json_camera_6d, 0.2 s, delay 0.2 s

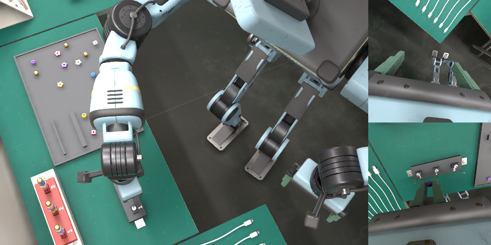R -141 156 1212, -4 39 92, -42 -84 34, 14. L 270 165 1077, -4 39 92, -77 -60 22, 110. Base. Camera 2099, 4 -39 -92
{"right": {"position": [-0.141, 0.156, 1.212], "rotation": [-0.904, 0.378, -0.198, -0.425, -0.840, 0.337], "gripper": 0.014}, "left": {"position": [0.270, 0.165, 1.077], "rotation": [-0.643, 0.694, -0.324, -0.765, -0.604, 0.222], "gripper": 0.110}, "base": [0.000, 0.000, 0.000]}

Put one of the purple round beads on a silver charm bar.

{"right": {"position": [-0.130, 0.190, 1.199], "rotation": [-0.904, 0.375, -0.205, -0.425, -0.839, 0.339], "gripper": 0.011}, "left": {"position": [0.270, 0.165, 1.077], "rotation": [-0.643, 0.694, -0.324, -0.765, -0.605, 0.222], "gripper": 0.110}, "base": [0.000, 0.000, 0.000]}
